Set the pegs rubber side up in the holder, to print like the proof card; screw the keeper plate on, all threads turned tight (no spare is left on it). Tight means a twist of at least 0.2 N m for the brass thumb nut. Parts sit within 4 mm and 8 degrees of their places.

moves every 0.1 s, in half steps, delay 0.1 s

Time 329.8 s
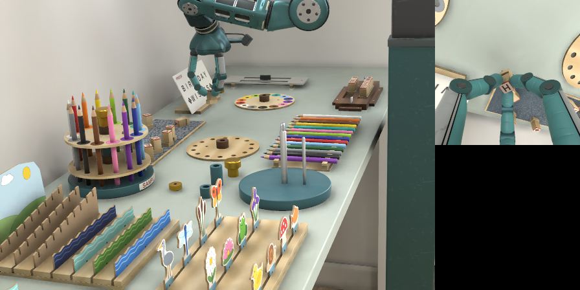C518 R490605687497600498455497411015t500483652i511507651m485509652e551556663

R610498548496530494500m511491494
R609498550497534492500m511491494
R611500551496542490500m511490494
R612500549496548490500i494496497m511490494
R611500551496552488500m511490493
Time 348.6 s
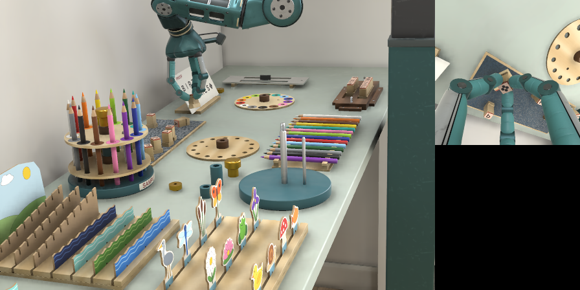C518 R482605681509599486473489404014t500483652i510506651m485509652e534553664

R617496542492520503500
R616498540492524503500
R617500536493524506500t500510495i494497497m513494493
R618500534497528507500m513494493
R619500537500534506500m513494493
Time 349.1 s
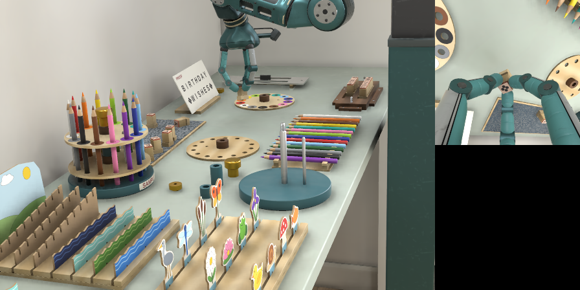C518 R512604691500597477456480413014t500483652i510506651m485509652e560556661

R619500537502540505500m513494494
R619502537504546502500m513494494
R619504537507550499500m513494494
R618504538510552496500m514494493
R617504536512550492500m514494493
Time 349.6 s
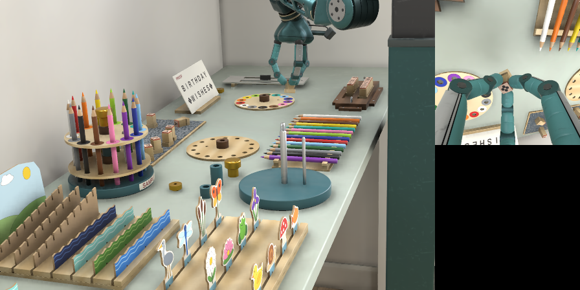C518 R543604701488598482426479436014t500483652i510506651m485509652e569553644

R615504535513546490500m514494493
R612504542514540488500m514494493
R611504551516536487500m514494493
R603506549515530489500m514494493
R592506540515524491500m514494493
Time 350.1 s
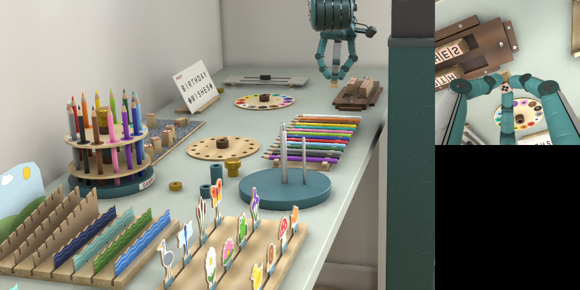C518 R572605711491600498406491466014t500483652i510506651m485509652e557553640

R571504517511518494500m514494493
R554502496506516496500m514494493
R533502483503512497500m514494493
R518502484501506498500m515494493
R508516490m515494493
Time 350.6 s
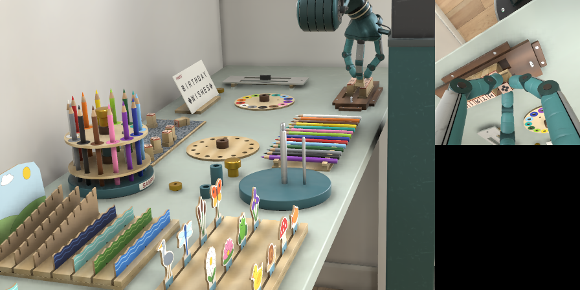C518 R587606713494600506402495479014t500483652i510506651m485509652e552554644

R503530499m515494493
R499532502m515495492
R499526502m515495492
R500516500m515495492
Rm514495493
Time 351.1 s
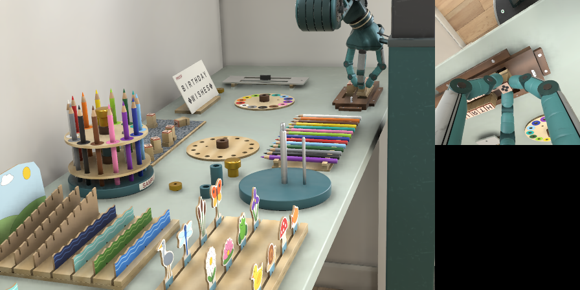C518 R588612712494600505402495480014t500483652i510506651m485508652e551554643

Rm514495493
Rm514495493
R500500500500502500500m514495493
R502502505503504499500m514495493
R503504508504504500500m514495493
R502506505503502499500m514495493
